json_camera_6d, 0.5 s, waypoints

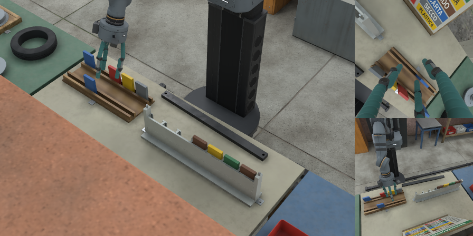R -261 -169 1918, -21 84 50, -60 29 -74, 68. Base. Camera 2254, -2 -69 -73
{"arm": {"position": [-0.261, -0.169, 1.918], "rotation": [0.768, 0.463, -0.442, -0.603, 0.292, -0.742], "gripper": 0.068}, "base": [0.000, 0.000, 0.000]}

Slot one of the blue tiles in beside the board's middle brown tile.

{"arm": {"position": [-0.260, -0.168, 1.917], "rotation": [0.768, 0.466, -0.439, -0.602, 0.293, -0.743], "gripper": 0.068}, "base": [0.000, -0.013, 0.000]}
